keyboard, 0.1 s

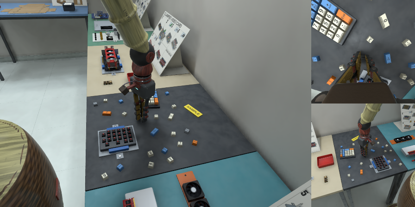R -29 524 571, 1 100 0, 68 0 -74, 14. Camera 552, 3 62 78, 100 -5 0

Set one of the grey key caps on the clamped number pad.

> r2 x4
